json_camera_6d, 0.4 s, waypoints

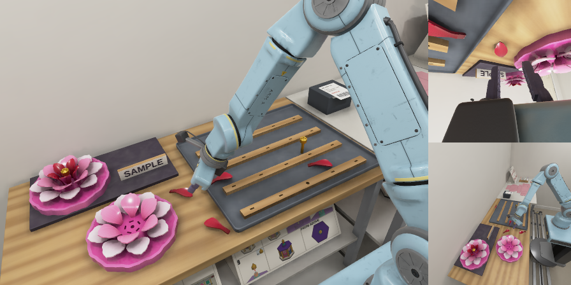R -46 93 800, -45 62 64, -23 61 -75, 36. Base. Camera 615, -8 -81 -59
{"arm": {"position": [-0.046, 0.093, 0.800], "rotation": [0.860, 0.491, 0.135, -0.233, 0.615, -0.753], "gripper": 0.036}, "base": [0.000, 0.000, 0.000]}

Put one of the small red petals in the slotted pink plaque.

{"arm": {"position": [-0.045, 0.100, 0.825], "rotation": [0.791, 0.563, 0.241, -0.224, 0.632, -0.742], "gripper": 0.036}, "base": [0.000, 0.000, 0.000]}
